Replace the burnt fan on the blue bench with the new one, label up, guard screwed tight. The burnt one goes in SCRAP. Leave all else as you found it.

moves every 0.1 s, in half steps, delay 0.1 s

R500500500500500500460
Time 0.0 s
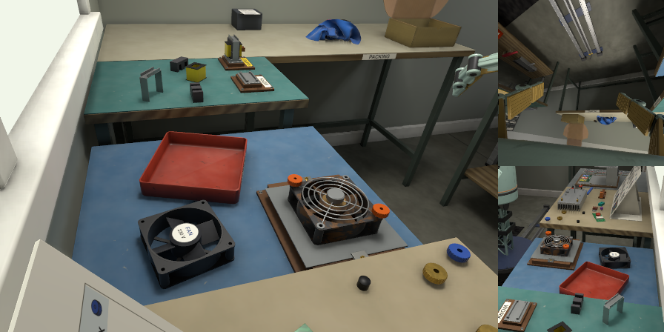C535 R629557402517569570403499524176e622380336

R493498495498504504460
R483494489495510509460
R468490477490518519460
R456488466485526528460
R443484457478534536460
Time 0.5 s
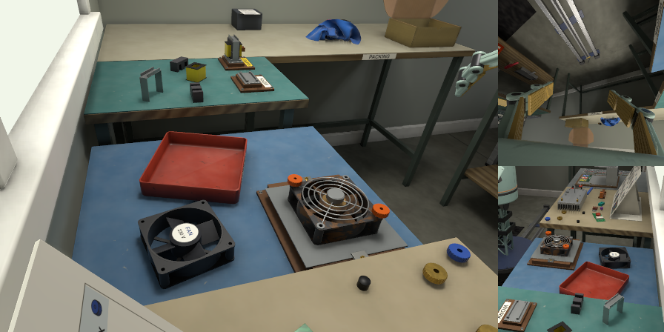C535 R623555397516575564408488537134e624375332

R431482449474538543460
R425480445470540546460
R425482445469538544460
R424482447469538544460
R422482445469540544463
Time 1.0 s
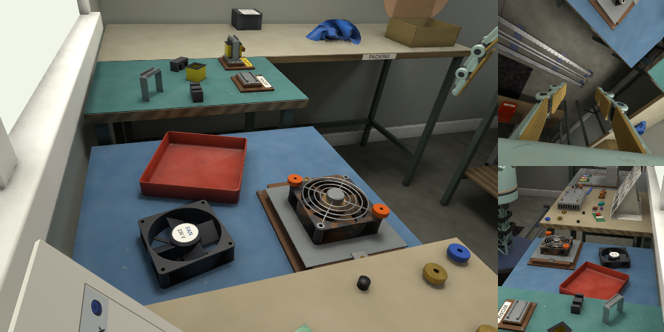C535 R605551385505590544433471568071e630364325

R417484442468542545500
R412484438469546547500
R410486437469550544500
R411490434473550539500
R420496442478548529500
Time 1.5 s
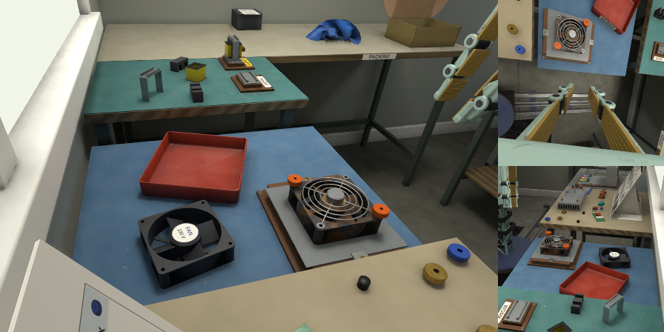C535 R582546369483596524482473595042e635357320

R436502452483540517500
R441506458486538509500
R437520453484548503500
R431534449483560499500
R436554449479570494500
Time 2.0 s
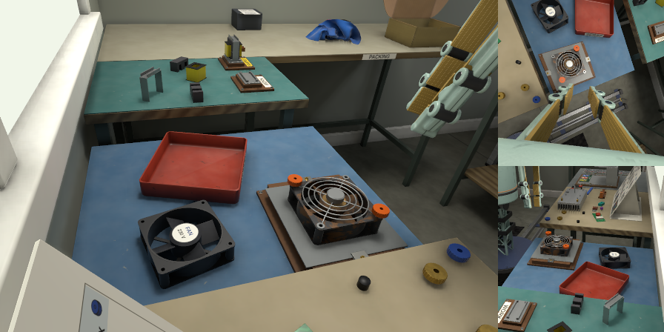C535 R563549355484597519533487594042e623362312

R448568457477568491500
R468574475477558491500
R481574484477550491500
R494560492481536495500
R500540500486524499500
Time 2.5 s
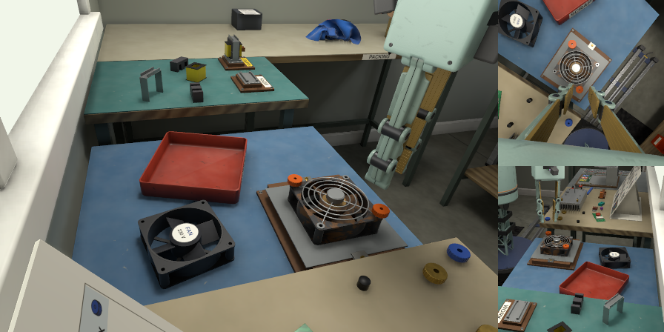C535 R554566348500600505573497568042e609379314

R501518502491512502500
R501508502
hold
hold
R503506497500510500500
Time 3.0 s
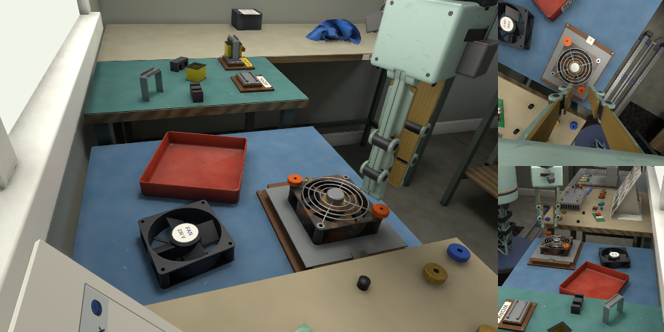C535 R554570348500600500578500562042e607384319

R506514495500524500500
R508524494500540500500
R511530491500550500500
R508534494500554500500
R505532496500550500500
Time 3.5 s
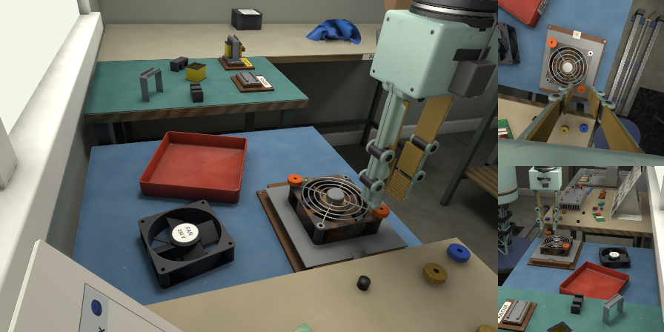C535 R556575347500600500594500534042e606386319

R502526499500540500500
R500516500501526502472
R500508500501512502500
R502502499500504500500
hold
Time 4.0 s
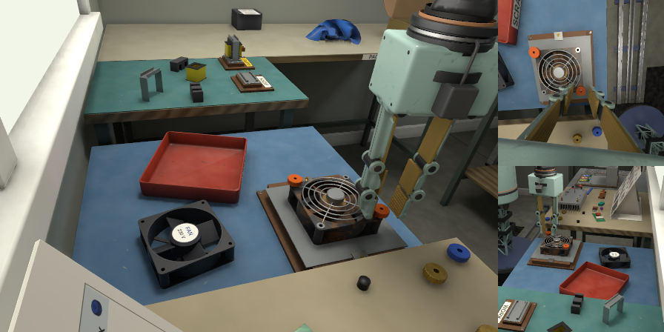C535 R556580346499600500600501508035e603390320

hold
R500500500
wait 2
R500500500500498500500
R500500500500490500500
R500500500500462500500
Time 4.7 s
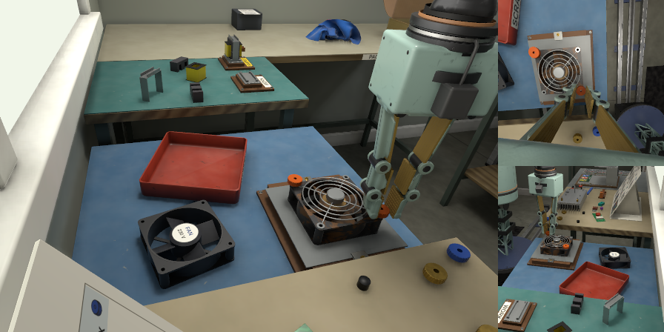C535 R556580346500600500600500509023e603390320

R500500500502434499500
R500500500502420499500
R500500500500418500500
R500500500500418500500
R500500500500418500500
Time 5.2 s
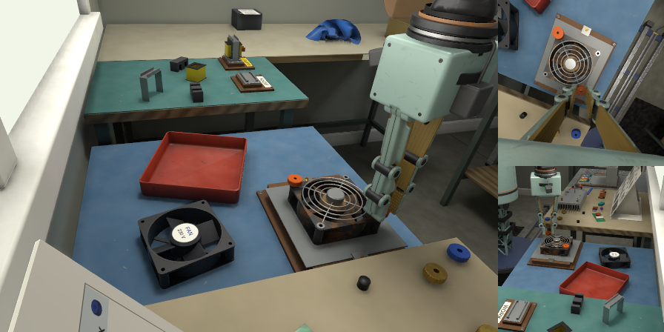C535 R556580346500600500579500561023e603390320

R500500500500418500500
R500500500500420500500
R500500500500420500500
R499500498500418500500
R499500498500418500500
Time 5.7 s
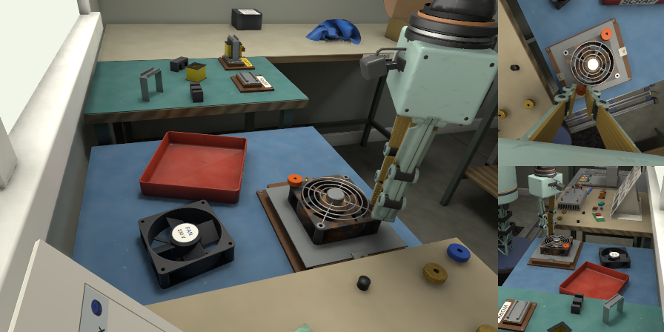C535 R557580346500600500515500599023e603390320

R499500498501418502500
R499500498501420502500
R499500498500420500500
R499500498500418500500
R499500498500418500500
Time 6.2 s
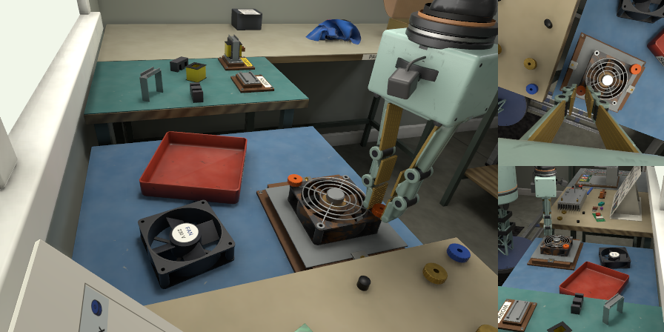C535 R556580347500600500441500581023e603390320

R499500498500418500500
R500500497500418500500
R500500497500418500500
R500500497500420500500
R500500497500420500500
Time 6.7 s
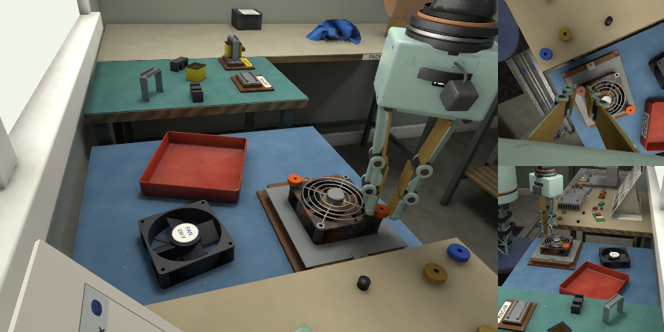C535 R556580347500600501401500517023e603390320

R500500497499418498500
R500500497499418498500
R502500499500418500500
R502500499500420500500
R502500499499446498500
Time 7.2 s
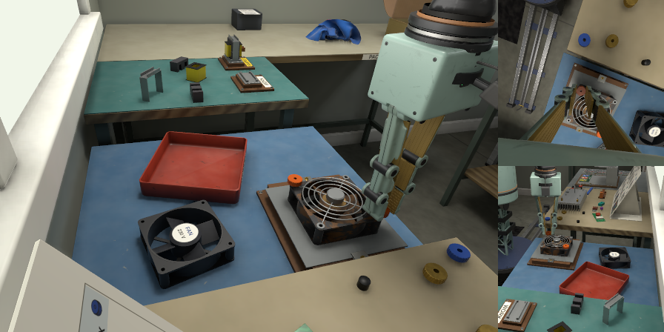C535 R556580347500600501417500444023e603390320

R500500497499480498500
hold
hold
R502500499499504498510
R502500499499510498509
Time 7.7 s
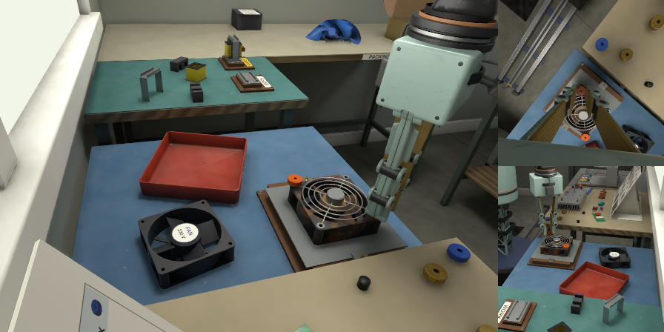C535 R556580347499600501434500425023e603390320

R502500499500538500500
R500500500500566500500
R500500500500580500500
R500500500500582500500
R500500500500582500500
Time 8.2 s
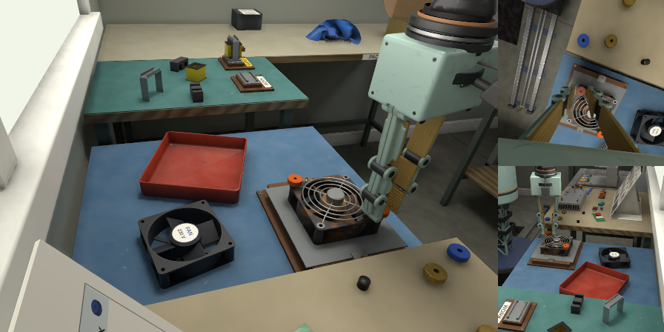C535 R556580346500600500409500459032e603390320

R500500500500580500500
R500500500500582500500
R500500500500582500500
R500500500500582500500
R500500500500580500500
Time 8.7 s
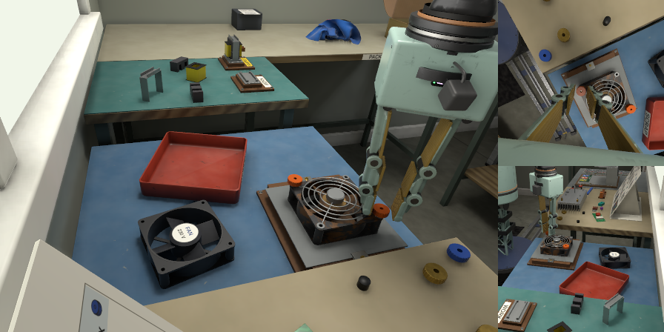C535 R556580346500600500409500541032e603390320

R500500500500580500500
R500500500500582500500
R500500500500582500500
R500500500500580500500
R500500500500580500500
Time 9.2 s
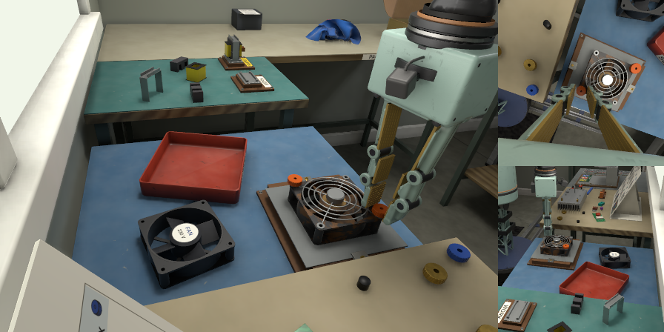C535 R556580346500600500456500590032e603390320

R500500500500582500500
R500500500500582500500
R500500500500580500500
R500500500500580500500
R500500500500582500500
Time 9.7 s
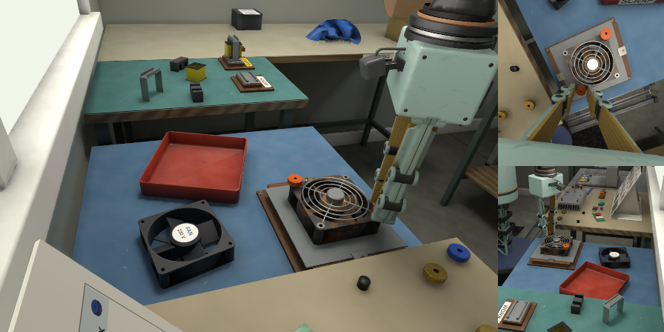C535 R556580346500600500531500595032e603390320

R500500500500582500500
R500500500500580500500
R500500500500580500500
R500500500500580500500
R500500500500580500500
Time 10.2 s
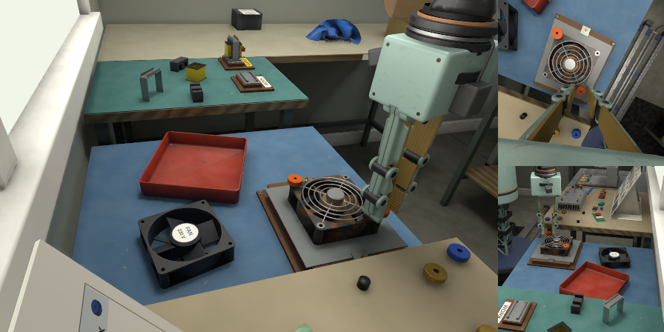C535 R556580346500600500588500547032e603390320

R499500498500580500500
R499500498500582500500
R500500500500582500500
R501500502500582500500
R500500500500580500500
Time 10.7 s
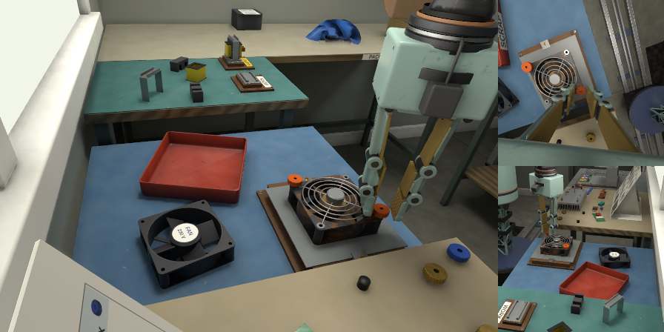C535 R556580346500600500596500472032e603390320

R500500500500580500500
R500502500500580500500
R500502500500582500500
R500500500500582500500
R500500500500580500500
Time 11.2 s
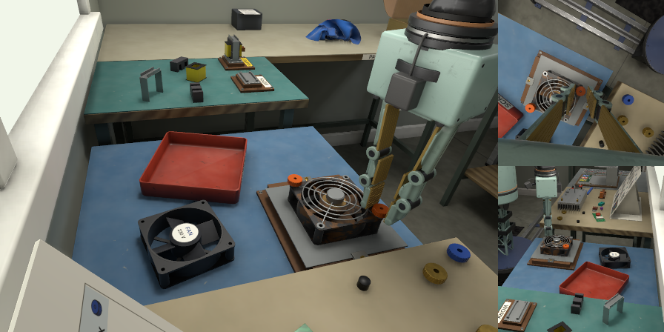C535 R556580346500600500543500410032e603391320

R500500500500580500500
R500502500500580500500
R500500500500580500487
R500500500500556500500
R500500500500518500500
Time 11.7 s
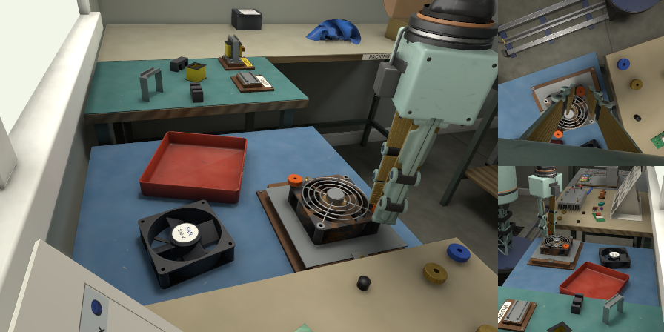C535 R556581346500600500471500404032e603391320

R500500500500476500500
R500500500500442500500
R500500500500424500500
R500500500501418502500
R500500500501418502500
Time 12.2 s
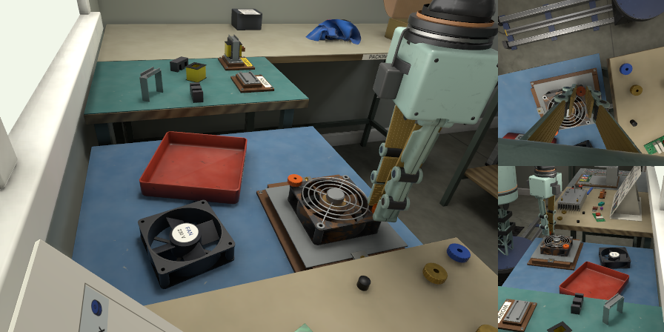C535 R556581346500600500502500400024e603391320

R500498500500418500500
R499498498500418497500
R499498498502418499500
R499498498501420502500
R500498500498420501500
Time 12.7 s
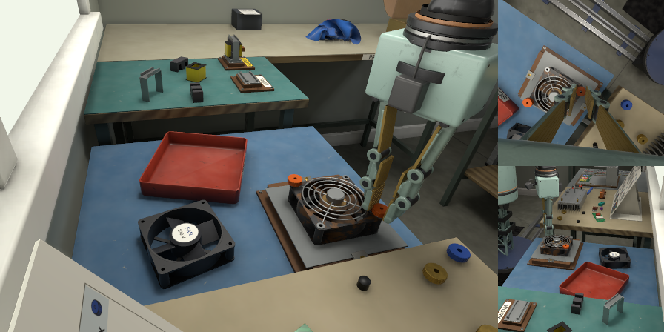C535 R556580346501600501572500430024e603391320

R500498500497418500500
R500498500500418500500
R500498500503418500500
R500496500503418500500
R500496500499418498500
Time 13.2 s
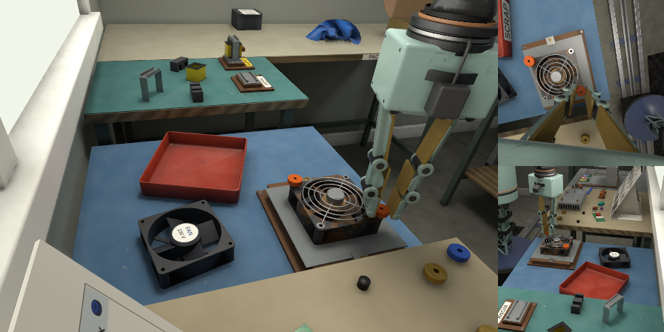C535 R556580346499600500600501499024e603390320

R500498500499420498500
R500498500500420500500
R500498500503420500500
R500496500501418502500
R500496500500418500500
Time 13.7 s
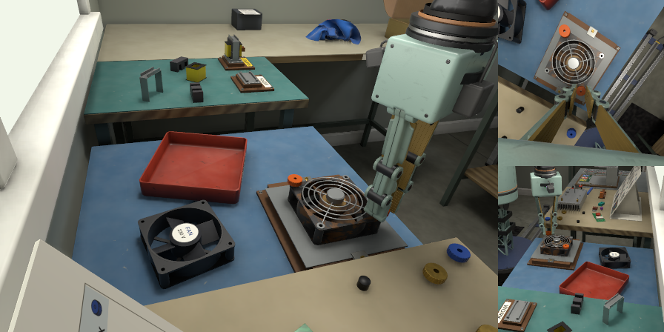C535 R556580346500600500572500569023e603390320

R500496500500420500500
R500496500502420499500
R500496500502418499500
R500496500500418500500
R500496500500418500500
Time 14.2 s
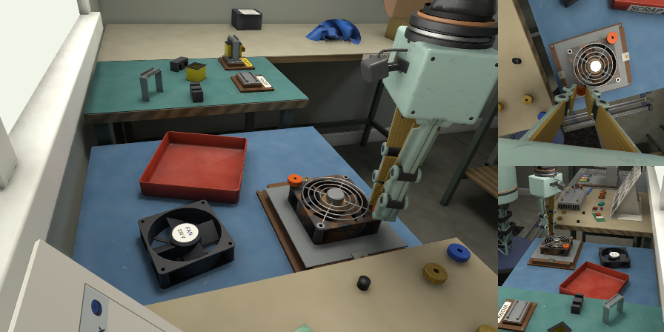C535 R556580346500600500504500600023e603390320

R500496500500420500500
R500496500500420500500
R500494500500418500500
R500494500500418500500
R500494500500418500500
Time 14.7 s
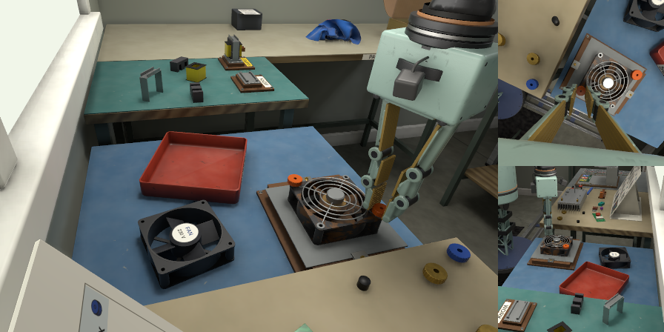C535 R556580346500600500434500575023e603390320

R500494500500420500500
R502494499501420502500
R502494499501418502500
R500494500500418500500
R500494500499420498500
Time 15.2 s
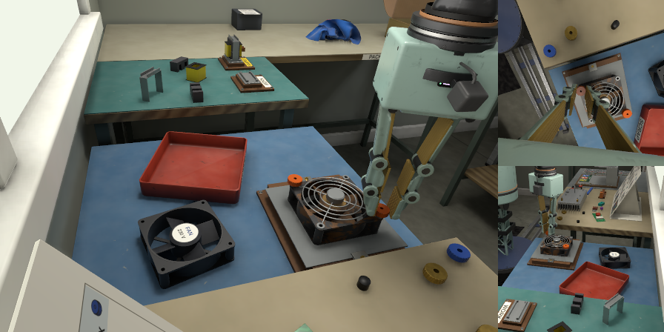C535 R556580346499600501400499507023e603390320

R500494500502420499500
R502494499503418500500
R500494500500418500500
R500494500497434500500
R500494500497466500500
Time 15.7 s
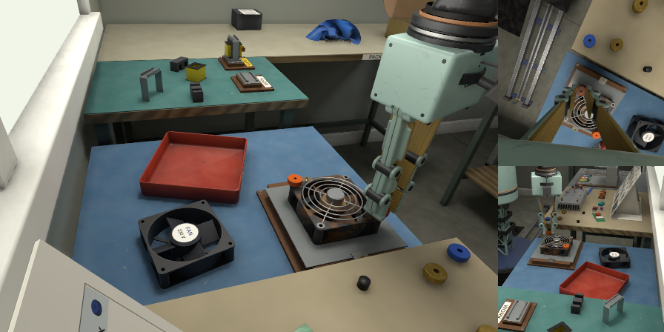C535 R556580346500600501423500436023e603390320

hold
hold
R502498499501502502510
R502502499500510500500
R500504500500538500500
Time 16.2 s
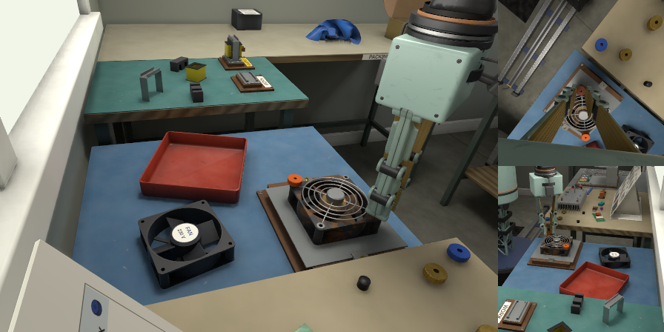C535 R556580346499600500433500426023e603390320

R500504500500566500500
R502500499500578500500
R500500500499580498500
R500500500499582498500
R500500500500582500500
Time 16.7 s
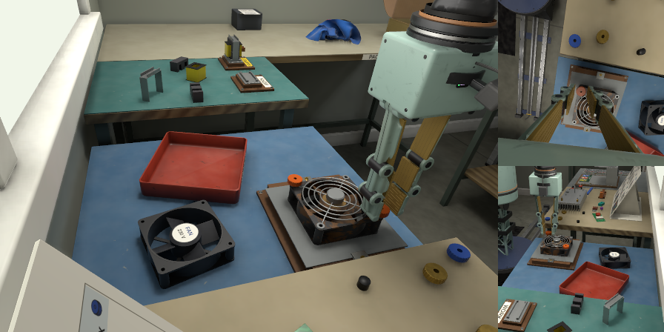C535 R556580346500600500402500481033e603390320

R500500500500582500500
R500500500500580500500
R500502500500580500500
R500500500500580500500
R500500500500582500500
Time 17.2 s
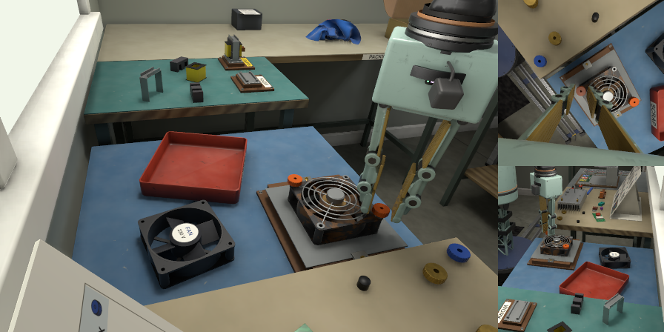C535 R556580346500600500412500548033e603390320

R500500500500582500500
R500500500500580500500
R500500500500580500500
R500500500500580500500
R499500498500582500500
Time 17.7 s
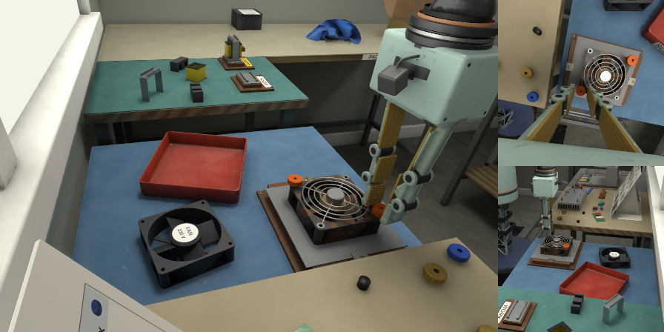C535 R556580347500600500470500595033e603390320

R500500500500582500500
R500500500500580500500
R500500500500580500500
R500500500500580500500
R500500500500582500500
